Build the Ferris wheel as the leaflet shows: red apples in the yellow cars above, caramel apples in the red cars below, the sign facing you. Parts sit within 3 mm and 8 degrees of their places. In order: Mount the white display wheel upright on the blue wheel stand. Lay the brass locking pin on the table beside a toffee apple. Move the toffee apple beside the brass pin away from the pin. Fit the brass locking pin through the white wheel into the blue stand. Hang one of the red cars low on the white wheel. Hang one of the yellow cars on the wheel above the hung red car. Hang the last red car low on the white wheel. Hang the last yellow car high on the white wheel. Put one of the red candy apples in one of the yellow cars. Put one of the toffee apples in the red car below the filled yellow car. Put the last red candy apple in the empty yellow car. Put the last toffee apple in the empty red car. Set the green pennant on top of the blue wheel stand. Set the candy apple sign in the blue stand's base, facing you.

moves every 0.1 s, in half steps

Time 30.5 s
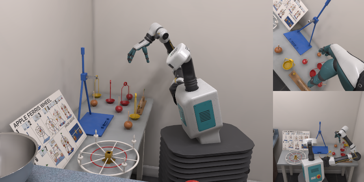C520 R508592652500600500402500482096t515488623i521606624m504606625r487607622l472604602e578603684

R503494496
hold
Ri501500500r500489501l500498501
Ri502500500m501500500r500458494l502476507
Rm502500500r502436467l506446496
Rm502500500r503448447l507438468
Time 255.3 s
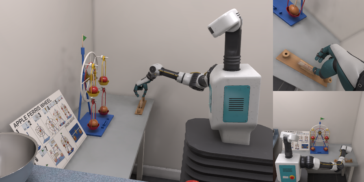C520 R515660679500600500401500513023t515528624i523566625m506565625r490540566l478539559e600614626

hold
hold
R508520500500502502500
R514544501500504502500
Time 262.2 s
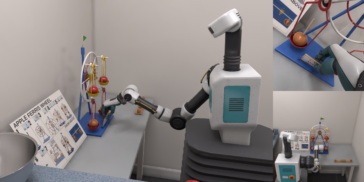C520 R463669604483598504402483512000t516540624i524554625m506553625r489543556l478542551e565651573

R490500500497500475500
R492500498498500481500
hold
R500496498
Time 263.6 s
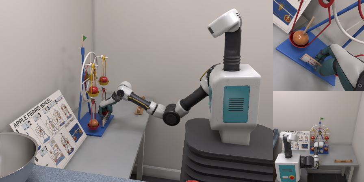C520 R461670604497600502401497512009t516535624i525559625m507558625r490543556l478541551e557646573

Rt499493500i499507500m500508500r500499505l501498505
Rr500499503
Rr500500506
Rl500501503
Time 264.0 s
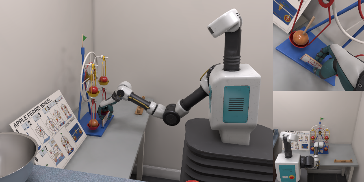C520 R461670604497600502401497512024t515528624i524566625m507566625r490541561l478539556e557646573

Rr500499504
Rr500500502l500500502
Rl500500501
Rl500500501
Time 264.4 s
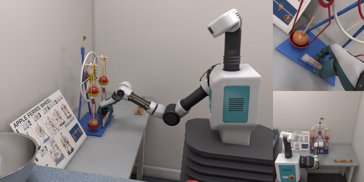C520 R461670604497600502401497512024t515528624i524566625m507566625r490540566l478540558e557646573

Rl501500501
hold
hold
Rl500499501
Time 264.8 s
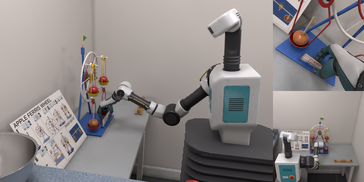C520 R461670604497600502401497512024t515528624i524566625m507566625r490540566l479540559e557646573

hold
hold
hold
hold
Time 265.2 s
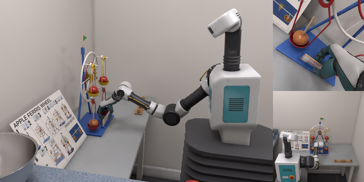C520 R461670604497600502401497512024t515528624i524566625m507566625r490540566l479539560e557646573

R502470498t500487500i500512500m500512500
R506444499502500502500i500513500m500513500
R527422505505494513500
R553418513511488527500t500495500
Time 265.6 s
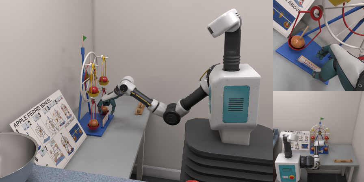C520 R464659605491599505401490509048t515516624i524578625m507579625r490540566l479539560e558646575

R578422518517484538500
R593430514520484545500
R595438505522484541500
R591446496525486538500
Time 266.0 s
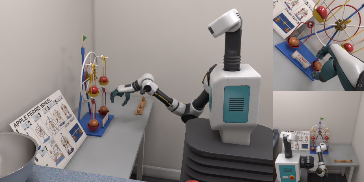C520 R482644608461590517408461495050t515514624i524579625m507579625r490540566l479539560e586652590

R587450491528488534500
R574458488525490529500
R556466487522492523500
R533480488514494513500
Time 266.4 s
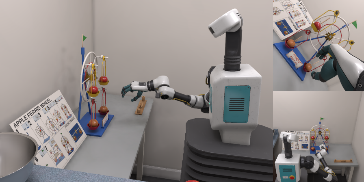C520 R495636606443577529418447481050t515514624i524579625m507579625r490540566l479539560e614642607

R512492492
hold
hold
R498498498502500500500
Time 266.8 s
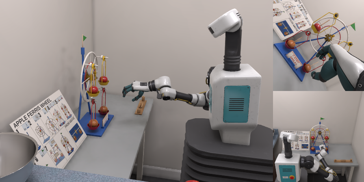C520 R496636606442577529418446480050t515514624i524579625m507579625r490540566l479539560e618639610

hold
hold
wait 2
R498498498
R496498497
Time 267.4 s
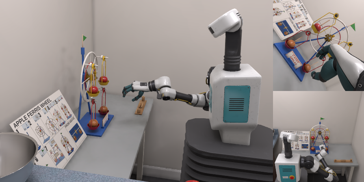C520 R496636606442576529418446479050t515514624i524579625m507579625r490540566l479539560e617639609

hold
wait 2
Ri500501500
Rt500496501i499506501m499493497
Rt500487501i496515501m498476484
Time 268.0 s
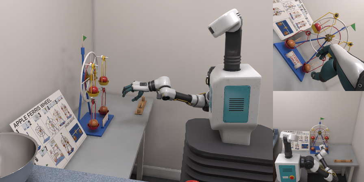C520 R496636606442576529418446479052t515512625i523583626m506575623r490540566l479539560e617640609

Rt501479500i495518500m499466465
Rt500479498i494517499m500474458
Ri495513497m501488467
Rt500494498
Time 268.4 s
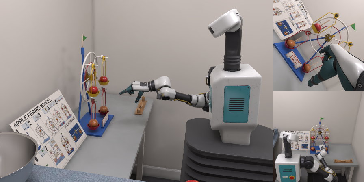C520 R496636606442576529418446479069t515490624i516604624m506544578r490540566l479539560e617640609

Rm501500493
hold
Rt500499500
hold
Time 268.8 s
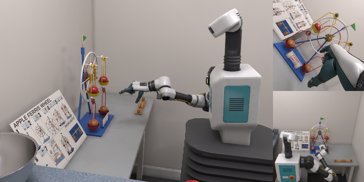C520 R496636606442576529418446479072t515488623i516606623m506544574r490540566l479539560e617640609

hold
hold
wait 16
R488482500511492498500t500508501i499485502
R475464503521482498500t500511501i499481502
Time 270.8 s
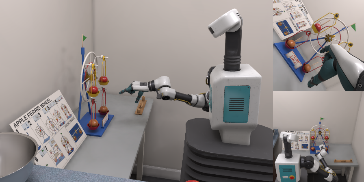C520 R495635606442576530418447476069t515489623i515603624m507544574r490540566l479539560e616640609

R462442507529472496500t500512501i500484501
R455426509536466493500t500512500i500488500
R457414512540462494500t500512500i500490500
R460408515542460496500t500513500i500495500
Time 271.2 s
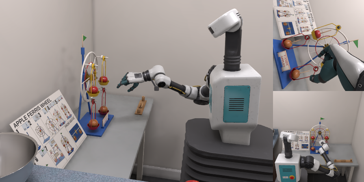C520 R486622609438570534425460447043t515505624i515582625m507544574r490540566l479539560e604631617

R467406520540458502500t500506500i500499500
R473408525537458507500t500504500i500494500l500500499
R475410532535460511500t500502500i500497500
R477418534530464514500t500503500i500498500
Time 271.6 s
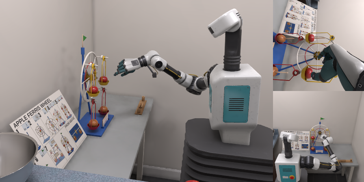C520 R479603615426559533446477419033t515513624i515577625m507544574r490540566l478539559e595618624

R473422533527464516500t501505500i501496500
R470422537527466518500t500502500i500501500l501500501
R466426536529468520500
R464432536529470520500
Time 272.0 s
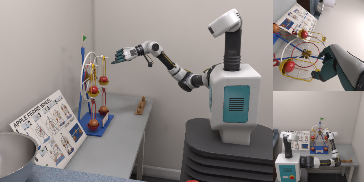C520 R472587623413543523470489405030t515516624i515577625m507544574r490540566l479539560e582614623

R466448528524474515500
R472466519518482512500
R484482507511490506500
hold
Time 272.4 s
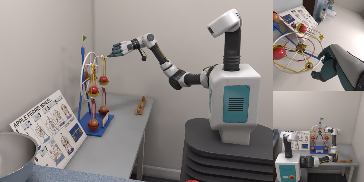C520 R466579627407533515484500401030t515516624i515578625m507544574r490540566l479539560e569610619

hold
hold
hold
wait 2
R502496498
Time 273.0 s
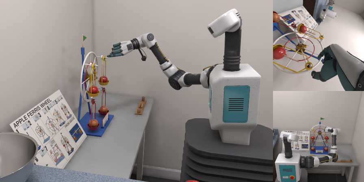C520 R466579627407533515484500401030t515516624i515578625m507544574r490540566l479539560e569610619

R504496499
hold
hold
hold
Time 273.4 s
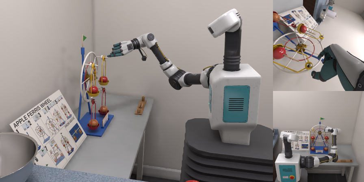C520 R466579628407533515484500401030t515516624i515578625m507544574r490540566l479539560e569610619

R481510502502502502500
R460524506502504502500
R454528505
R465520503
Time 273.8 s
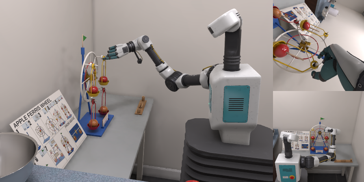C520 R459584629407532517482500402030t515516624i515578625m507544574r490540566l479539560e564612615

R483510503
hold
hold
hold
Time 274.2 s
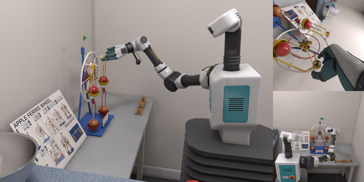C520 R457585630407532517482501402030t515516624i515578625m507544574r490540566l479539560e562612614

R501496496t500505500i500495500
hold
Ri500495500
Rt500504500i500495500
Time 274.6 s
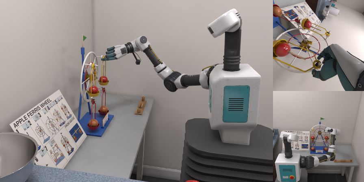C520 R457585630407532517482501402023t515520624i515573625m507544574r490540566l479539560e562612614

Rt500504500i500495500
Rt500504500i500495500
Rt500504500i500495500
Rt500504500i500495500
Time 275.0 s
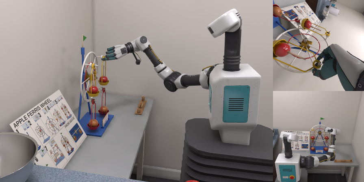C520 R457585630407532517482501402017t515524625i515568626m507544574r490540566l479539560e562612614

Rt500501500i500499500
Rt500504499i500495499l500500499
Rt500508498i501491498m500500497r500500497l500500498
Ri501490497l501500497
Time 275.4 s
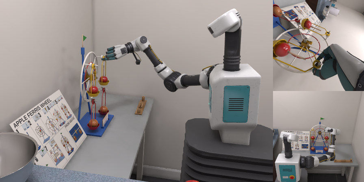C520 R457585630407532517482501402015t515525624i515567626m507544572r490540564l479539559e562612614

Rt501509498i502489497m500500497r500500497
Rm500500497r500500497l501501497
Rt501510498i501491498m500500497r500500497
Rt500507499i500494499m500500497r500500497l500500498
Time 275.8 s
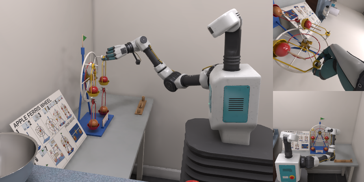C520 R457585630407532517482501402015t515525624i515567625m507544569r490540561l479540555e562612614

Rt500505499i500495499m500500497l500500498
Rr500501499l500501499
Rm499500500
Rm500500501
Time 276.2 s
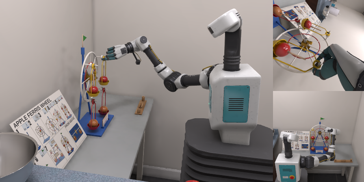C520 R457585630407532517482501402016t515525624i515567626m506544567r490541560l479540554e562612614

hold
hold
hold
hold
hold
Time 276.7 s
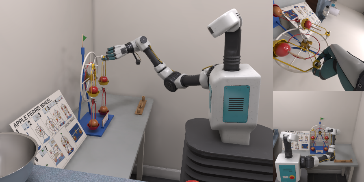C520 R457585630407532517482501402016t515525624i515567626m507544567r490541560l479540554e562612614

hold
hold
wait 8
R505496497
hold
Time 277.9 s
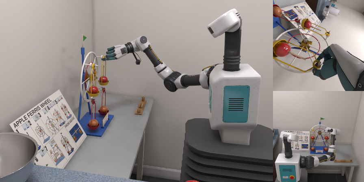C520 R457585630407532517482501402016t515525624i515567626m507544567r490541560l479540554e562612614

R505494497
hold
hold
hold
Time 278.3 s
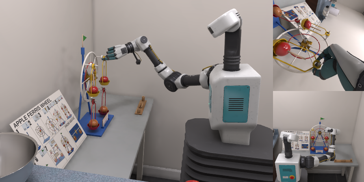C520 R458585630407532517482501402016t515525624i515567626m507544567r490541560l479540554e562612614

hold
Rt500503499i501496499
Rt500501500i500499500
Rt500499500i500502500
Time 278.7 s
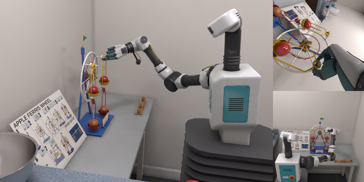C520 R458585630407532517482501402016t515524624i515567626m507544567r490541560l479540554e562612614

Rt500497500i500504500
Rt500493500i500508500m500500501r500500501l500500501
Rt500490500i500511500m500499503r500500502l500499502
Rm500499505r500499504l500499504
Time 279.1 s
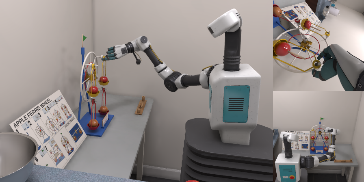C520 R458585630407532517482501402027t515518624i515575626m507544569r491541561l479540555e562612614

Rt500496500i500504500m499500505r500499504l500499504
hold
Rr500500502
Rm500500501l500500501
hold
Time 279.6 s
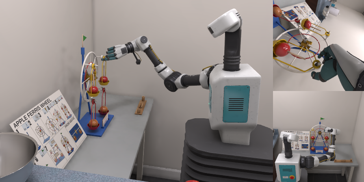C520 R458585630407532517482501402033t515514624i515579626m506544574r491540565l478539559e562612614

hold
R524490495
R545482491
R562476488
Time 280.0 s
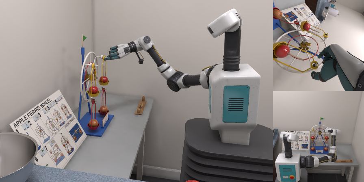C520 R463583629407532517482501402033t515514624i515579626m506544574r491540565l478539559e567612617

R568472485503500496500
R583464484509498487500
R597456483515496476500
R603450484515496474500
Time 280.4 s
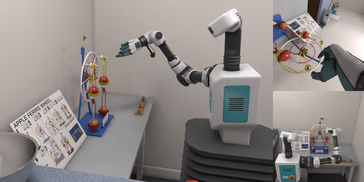C520 R481576626411541519484510402033t515514624i515579626m506544574r491540565l478539559e582606626

R601452485513496478500
R582460490509498484500
R561470492506498489500
R532482494
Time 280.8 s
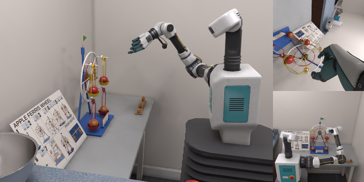C520 R497570624415548520487517402033t515514624i515579626m506544574r491540565l478539559e595594631

hold
hold
hold
hold
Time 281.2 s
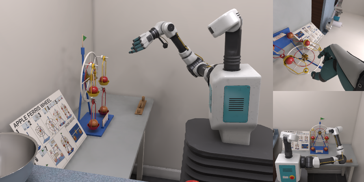C520 R497570624415549520487517402033t515514624i515579626m506544574r491540565l478539559e597593631

hold
hold
hold
hold
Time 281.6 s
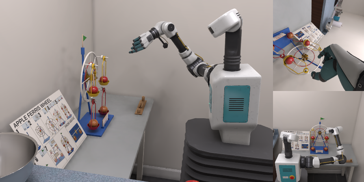C520 R497570624415549520487517402033t515514624i515579626m506544574r491540565l478539559e596593631

hold
hold
hold
hold
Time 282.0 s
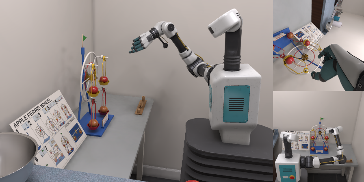C520 R497570624415549520487517402033t515514624i515579626m506544574r491540565l478539559e596593631

done
